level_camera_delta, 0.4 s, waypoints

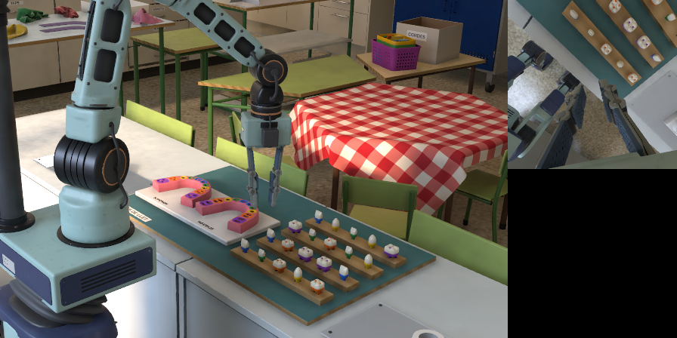R 35 650 1480, 0 100 -1, 98 0 20, 26. Base. Camera 882, 1 37 93, 100 -2 0

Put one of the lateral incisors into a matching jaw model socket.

R501592581500444500500
